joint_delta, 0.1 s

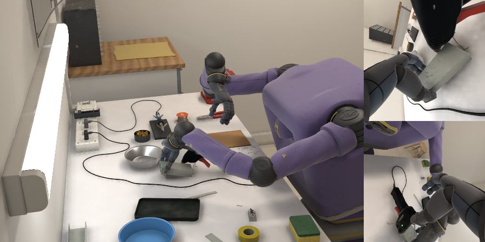R joints 94 26 -48 114 92 -86 -33, 487 -39 199, 36 12 -92, -34 94 -1, 66, tips 17 -1 106, 26 81 107, 7 81 107. L joints 87 10 -59 70 70 -64 -51, 689 -12 48, 43 -1 -90, 3 100 0, 49, tips 17 -7 106, 26 -72 107, 7 -72 107. Torso joints 150. Camera 877 1544 883, -15 -91 -39, -98 18 -4

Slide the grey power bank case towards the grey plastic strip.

R500500500500500500500501t500500500i500500500m500500500 L500500500500500500500482t502472495i500519495m500511498
